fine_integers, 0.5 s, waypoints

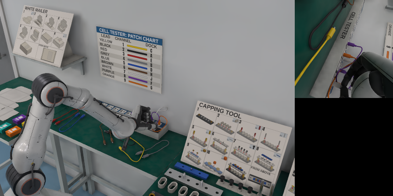R 672 -334 77, 62 -68 -39, 74 67 0, 0, tips 22 55 155, 26 75 158, 9 62 100, -14 58 88, -30 56 80. Base. Camera -620 -691 983, 83 26 -49, 29 -96 -1
67170,-33373,7696,8108,18424,-5426,0,2209,5510,15487,2634,7465,15756,941,6197,9964,-1427,5813,8843,-3009,5637,8010,0,0,0

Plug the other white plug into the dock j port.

66758,-33600,6641,8141,18527,-5436,0,2524,6024,15256,2730,6924,15497,929,6211,9995,-1441,5839,8807,-2955,5633,8005,-3,4,1
